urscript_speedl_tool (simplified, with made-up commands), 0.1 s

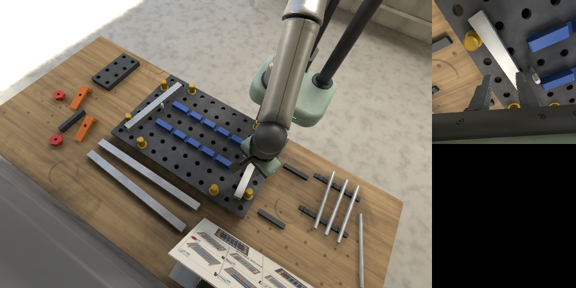R 164 683 306, 5 99 11, -62 -6 78, 34. Base. Camera 807, 6 87 49, 100 -7 0

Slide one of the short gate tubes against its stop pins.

speedl(in_tool([-0.032, 0.028, 0.009, -0.02, -0.05, -0.73]), a=5)
rq_move(177)
set_base([0.000, 0.000, 0.00])
